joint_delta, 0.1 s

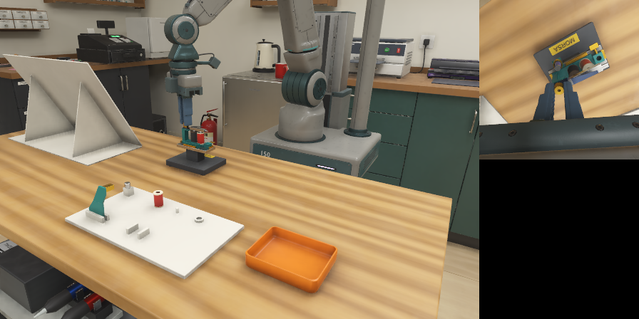R joints 14 12 -15 120 4 49 -8, 412 -181 122, -1 0 -100, 39 92 0, 12. Torso joints 453. Base. Camera 1090 414 353, -79 -50 -36, -54 84 1

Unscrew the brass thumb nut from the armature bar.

R540499544501490494204488 B500500500
